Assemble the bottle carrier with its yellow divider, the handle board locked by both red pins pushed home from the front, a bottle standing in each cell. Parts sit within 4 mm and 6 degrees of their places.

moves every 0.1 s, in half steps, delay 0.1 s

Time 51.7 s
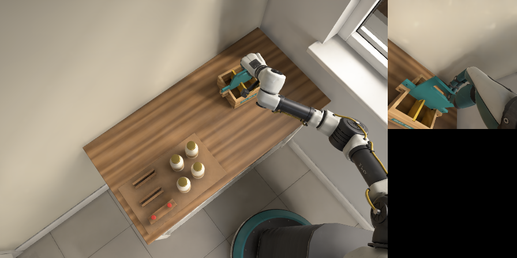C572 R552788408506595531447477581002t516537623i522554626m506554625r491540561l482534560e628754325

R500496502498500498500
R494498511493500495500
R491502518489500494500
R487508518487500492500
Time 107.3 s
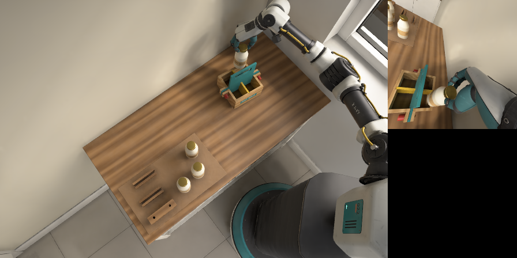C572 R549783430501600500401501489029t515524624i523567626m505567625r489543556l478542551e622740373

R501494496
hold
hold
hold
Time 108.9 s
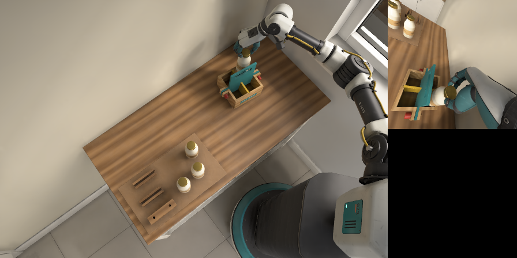C572 R552786425500600502401500486029t515524624i523567626m505567625r489543556l478542551e635736375

R505516491500492500500
R499522496500490500500
R502528498500486500500
R502542498500482500500
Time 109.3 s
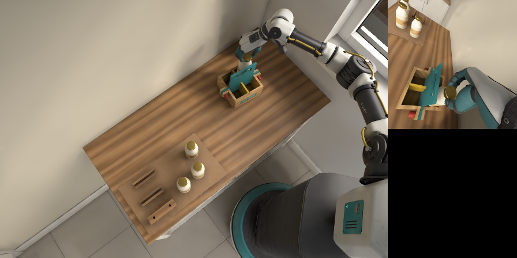C572 R553791423499600502402500480029t514523624i524567626m507567625r489543556l478542551e634738374

R501554496500480500500
R501558494500484500500
R501550494500488500500t504528491m499487495
R501534496
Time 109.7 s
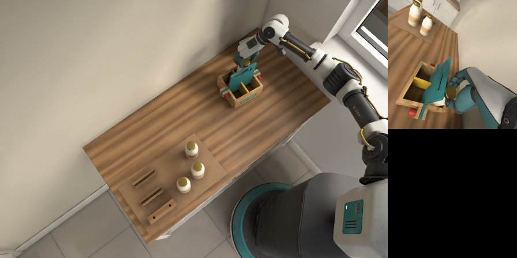C572 R553804423499600501406499467029t514523624i524567626m507567625r489543556l478542551e622747370

R501518496
R503504495502500500500
hold
hold
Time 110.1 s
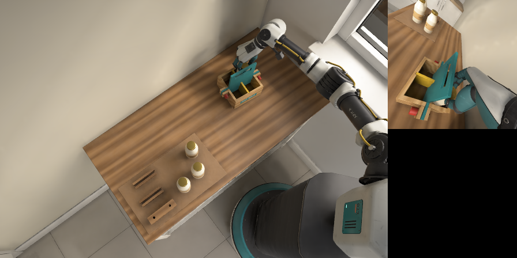C572 R552808423499600502406499465029t514523624i524567626m507567625r489543556l478542551e620748369

hold
R501496496t503522494i498488496m499490496
Rt501508499i499496499m500497499
R503494495t500499500i500501500m500501500
R503494495t500497500i500503500m501503500
Rt500495500i500505500m500505500
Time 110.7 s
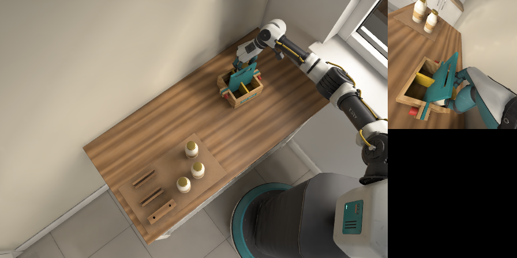C572 R553808423499600502406500465031t514522625i524568626m507568625r489543556l478542551e620748369

Rt501491499i500512499m500510499r500498504l501498503
Rt501494500i500509500l500499503
Rt500498500i500505500m500505500r500498507l500499504
Rt500501500r500500504l500499502
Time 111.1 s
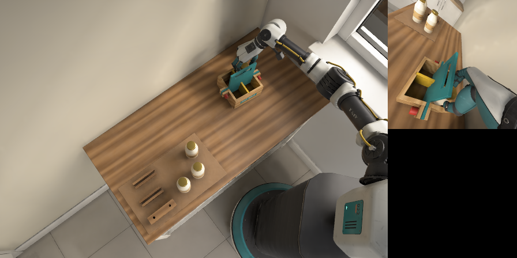C572 R553808423499600502406500465048t515514624i524578625m507577625r490542558l478541553e620748369

R500482498t500493500i500508500m500508501r500500502l501498504
R496458503r500500502
R480442501502500502500l501499503
R452442491505498503500r500500502
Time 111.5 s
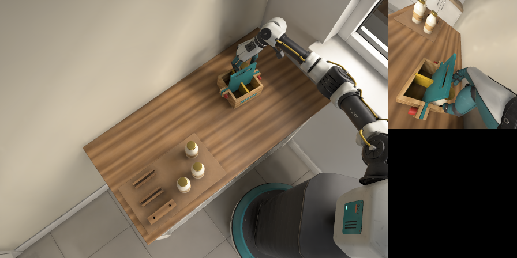C572 R552805424499600502406500465059t515510624i524584626m507584626r490541563l478539557e621747370

R423454474507496503500r500500502l501500502
R398460457509494503500
R390466444509496503500
R390472432508500499500r500499501
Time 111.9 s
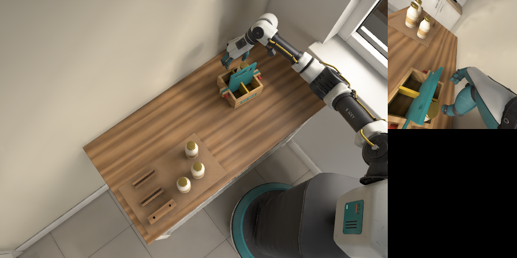C572 R535795419496600506407499462064t515507624i524587626m507586626r490541565l479539560e608749366

R400478421506502497500
R413486408503504495500
R425492398499508496500
R437496393495510497500
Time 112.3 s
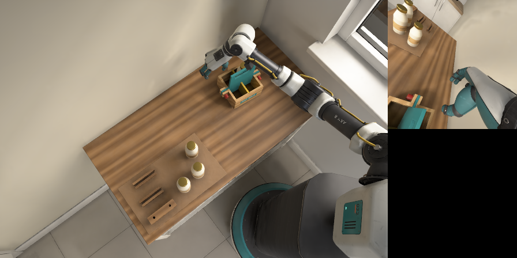C572 R515792402499600509407503464065t515507624i524587626m507586626r490540566l479539560e595756356

R445500385493510497500
R453504380493512497500
R460506377496512499500
R464506376498512500500
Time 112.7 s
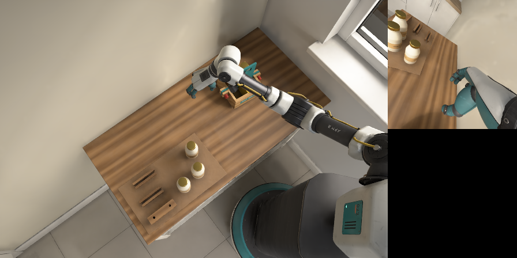C572 R505792382502600506404503471065t515507624i524587626m507586626r490540566l479539560e590763346

R468510373498514502500
R472512373498514502500
R476514376496514503500
R479516380496512503500
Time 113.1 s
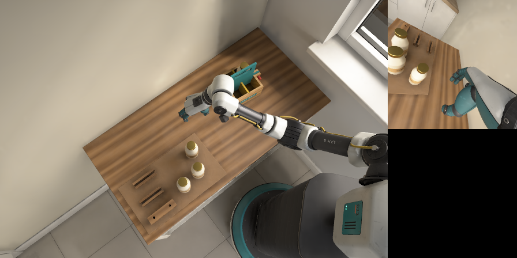C572 R497795353501600504402502481065t515507624i524587626m507586626r490540566l479539560e586775323

R484514395494510503500
R489510419494508501500
R494504448
R498500476
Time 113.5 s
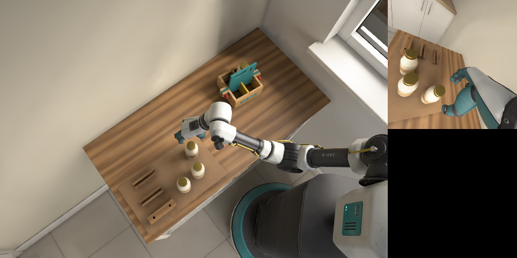C572 R494798335500600500401500488065t515507624i524587626m507586626r490540566l479539560e585778310

hold
hold
hold
hold
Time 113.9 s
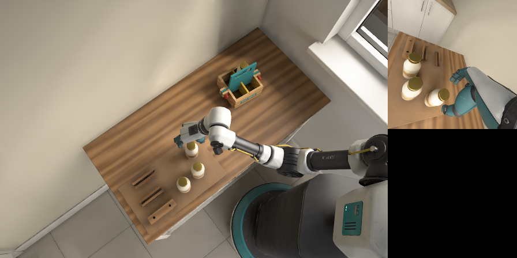C572 R494798332500600500401500488065t515507624i524587626m507586626r490540566l479539560e585778307

hold
R500498498
hold
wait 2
R502508498t500505500i500496500m500495500
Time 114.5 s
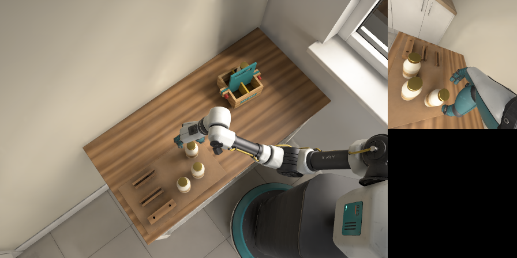C572 R493799332500600500401500488065t515507624i524587626m507586626r490540566l479539560e584778307

R502522498
R502530498t500505500i500496500m500495500
R502530498t500504500i500495500m500494500
R502528498t500504500i500495500m500494500
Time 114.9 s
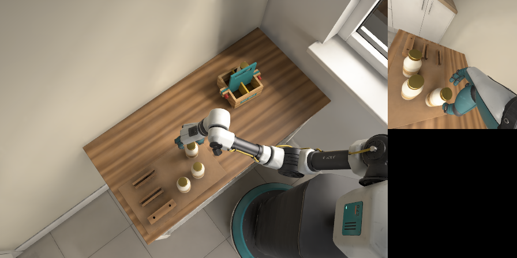C572 R493804333500600500401500488054t515512624i524582626m507580626r490540566l479539560e586779307

R504526497t500504500i500495500m500494500
R502514498t500504500i500495500m500494500
Rt500504500i500494500m500494500
Rt500504500i500494500m500494500
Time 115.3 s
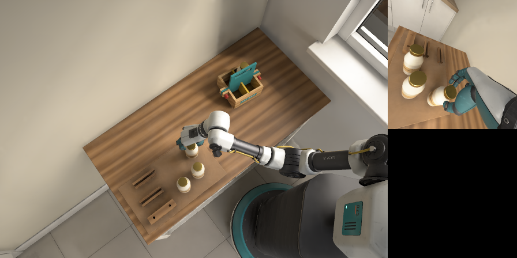C572 R493808333500600500401500488043t515516624i524576626m507574626r490540566l479539560e587780307

Rt500504500i500494500m500494500
Rt500504500i500494500m500494500
Rt500504500i500494500m500499499
Rt500501500i500494500
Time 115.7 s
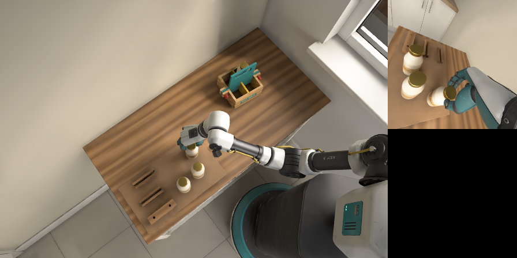C572 R493808333500600500401500488033t515520625i524568626m507568626r490540566l479539560e587780307

Rt500502500i499498500m500497499
Rt501512498i499494498m499491498r500500498l500501498
Rt502521495i498490497m499488497r500500497l500500497
Rt502522494l501500497
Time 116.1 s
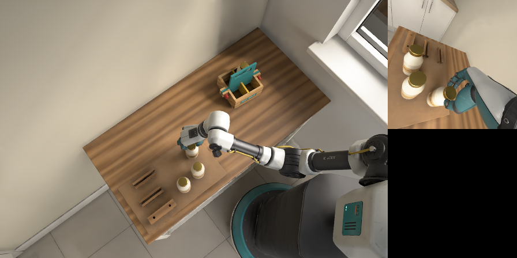C572 R493808332500600500401500488030t515521625i524566626m506566625r490540565l479539558e587780307

Rt502523494i498489497m500489496r500500497l501500497
R502494500i498488497m500488496r500500497
R506478509t501523494l501500498
R508460527m499487495r500500497l500500498
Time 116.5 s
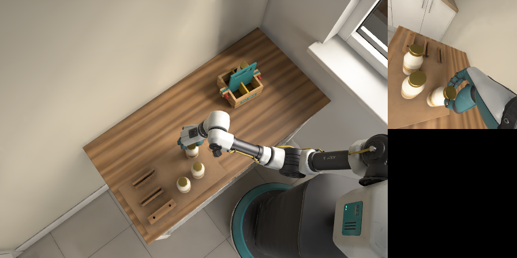C572 R494808333501600500401501488029t515522624i524566626m506566626r490540561l479539555e587780307

R513450559t501525493i498487496l500500498
R520448586500500500500t502528491i498486495m499486494r500501497l500500498
R526450603500498498500t502530491i498485495m500485494l500501498
R528448611r500501498
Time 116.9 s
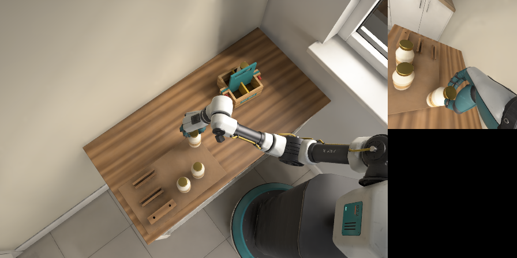C572 R497800347501600500401501488029t515522624i523566626m505566626r490540559l479539553e588778317

R530450611500498500500r500501498
R530450611
R534450610r500501499l500501499
R536452610500500500500
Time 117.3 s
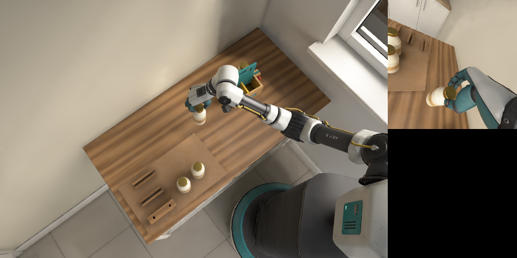C572 R502791370501600500401501486029t515522625i524566626m506565626r490541557l478540552e591770338

R539454609
R542456611r499501499l500501499
R549460608503502504500
R555466607
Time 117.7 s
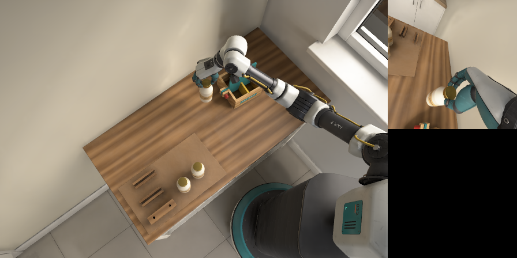C572 R511782397500600500401500487029t515522625i524566626m506565626r490542556l478542551e596756357

R565476601
R572484598502502500500
R576494581
R572502561500504498500
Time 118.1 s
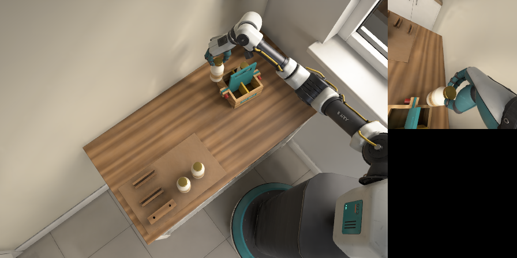C572 R525780417500600501401500488029t515522625i524566626m506565626r489542556l478542551e603747365

R559512529
R541518502
R520512489
hold
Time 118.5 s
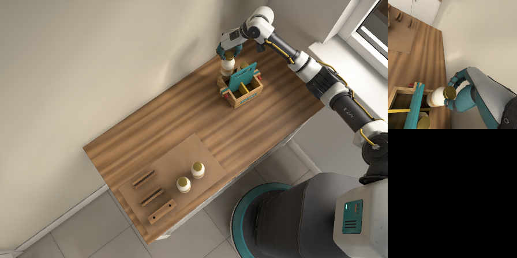C572 R534784421500600500401500489029t515522625i524566626m506565626r489542556l478542551e612746368

hold
hold
hold
R511498482498496500500
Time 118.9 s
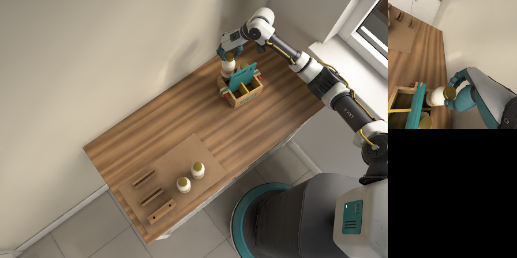C572 R534784421500600500401500489029t515522625i524566626m506565626r489542556l478542550e612746368

R521506468498494500500
R523512466500492500500t501529490m500485493r500501500
R518514473500492500500
R510514484500492500500
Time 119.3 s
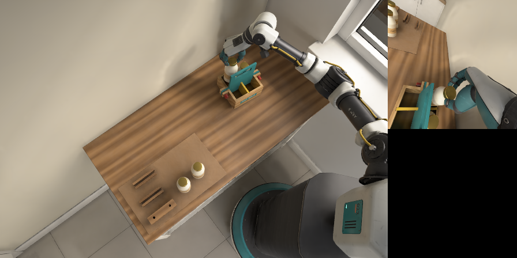C572 R537786416500600500401500485029t515522624i524566626m506566626r490543556l478542550e619747369

R503516491498492500500
R499522494498490500500
R501528496500488500500
R504542497500482500500
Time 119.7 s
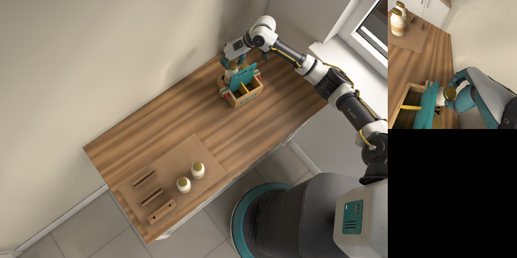C572 R537792415500600499402500478029t514522624i524566626m507566626r490543556l478542550e619749368

R504554497500480500500
R501556494500484500500
R501548496502488500500
R501532496
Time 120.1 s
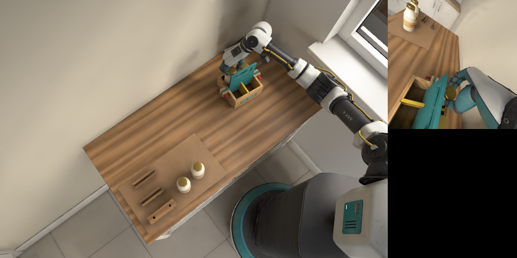C572 R537804415500600499406500467029t514522624i524566626m507566626r490543556l478542550e612751366

R503518495
R503504495
hold
hold
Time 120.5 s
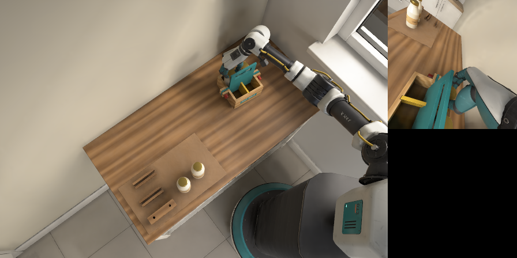C572 R537808415500600499406500465029t514522624i524566625m507566626r490543556l478542550e609752364

R502496498t501515497i499493498m499492497
Rt501500500i500499500m500499500
Rt500498500i500502500m500502500
Rt500496500i500504500m501504500
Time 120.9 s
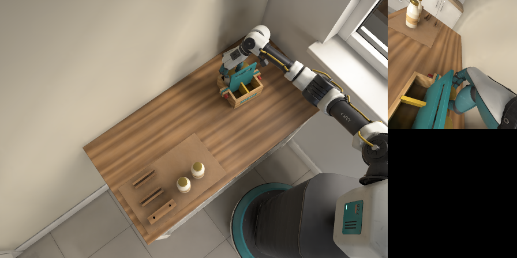C572 R537808415500600499406500465031t515520624i524566626m506566626r490543556l478542550e608752364

Rt500492500i500512500m500513500r500499502l500499501
Ri499513500r501496504l501498505
Rt500497500i500508500m500508500r500499505l501498504
Rt500501500i500501500m500501500r500499503l501498506
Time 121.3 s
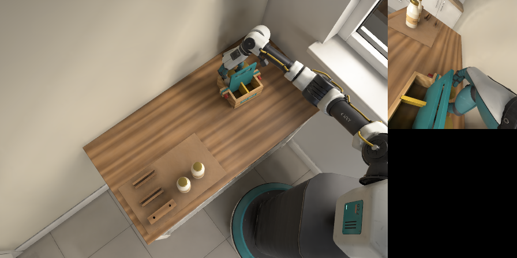C572 R537808415501600499406500465051t514513624i524580626m507579626r490540559l478540554e608752364

Rr500501505
Rt500502500l500500504
Rl500500502
R503494495r500500502
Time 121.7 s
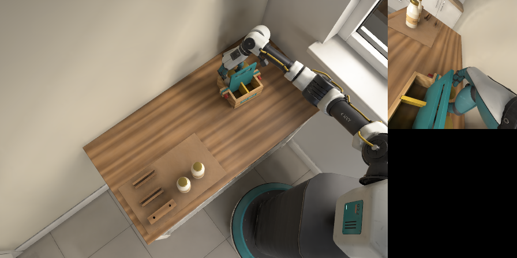C572 R537808415501600499406500465048t515515624i524578626m507578626r490541564l478539558e608752364

Rl501500501
hold
Rr500499501
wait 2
R498470500
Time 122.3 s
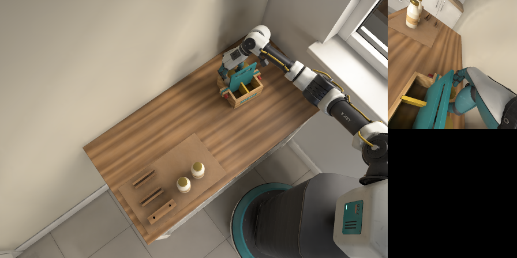C572 R538808415501600499406500465047t515515624i524578626m507578626r490540566l479539560e609752364

R490446504500498502500
R466440491505492505500
R436452470511484508500
R410462445516476512500
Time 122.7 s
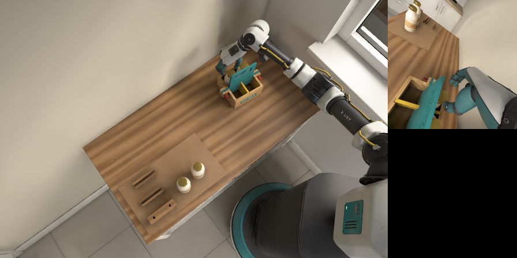C572 R533799414498600501408499462047t515515624i524578626m507578626r490540566l479539560e607750365

R400468431518476511500
R402474416516478510500
R408480407515480508500
R419484399513482508500
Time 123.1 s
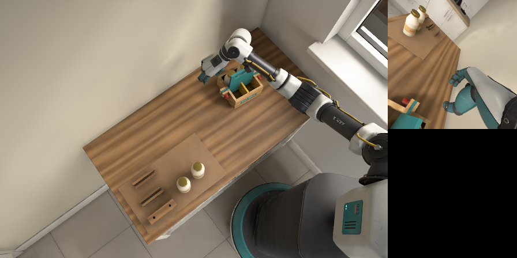C572 R510793398489598513416498445047t515516624i524578626m507578626r490540566l479539560e593755355

R432488401511486508500
R448492415507488509500
R466496439505492507500
R485496466
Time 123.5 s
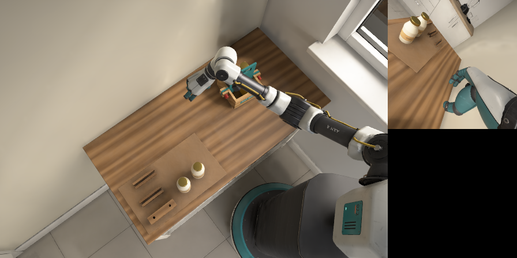C572 R499792382483597518421497439047t515516624i524578626m507578626r490540566l479539560e589760348

R496496486500498502500
R502496498
hold
hold
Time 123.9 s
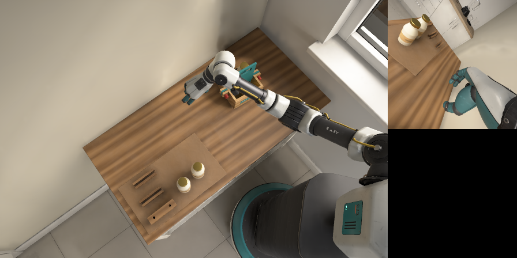C572 R497792380481597518422497437047t515516624i524578626m507578626r490540566l479539560e588761345

hold
B499500500
B492503500
B479508501
B465513501
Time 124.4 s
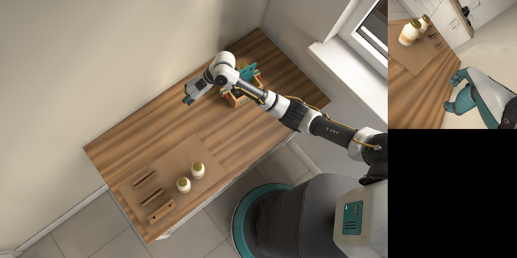C572 R499793378482597518422497437047t515516624i524578626m507578626r490540566l479539560e592762343

B454517501
B448519502
B450519502
B456516501
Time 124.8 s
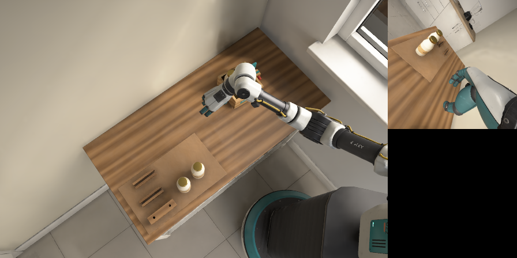C572 R517791365481596518422497437047t515516624i524578626m507578626r490540566l479539560e606762334

R488506504500500498500 B467512501
B482507501
hold
hold
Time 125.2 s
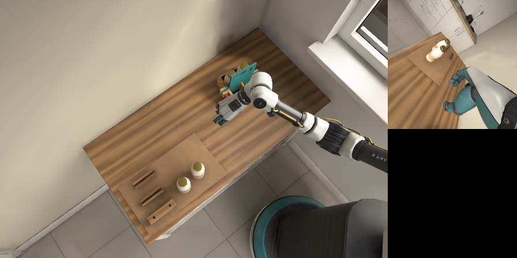C572 R528791358481596518423497437047t515516624i524578626m507578626r490540566l479539560e617761325

hold
hold
hold
hold
